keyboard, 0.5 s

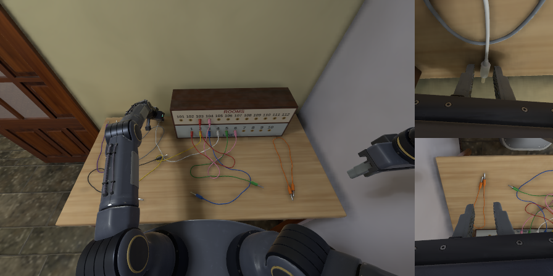R 390 390 191, -1 99 11, -99 0 -10, 29. L -298 754 734, 9 86 50, -98 0 18, 28. Base. Head 0 52. Camera 772, 0 79 61, 100 0 0

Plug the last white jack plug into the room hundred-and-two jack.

L> x28
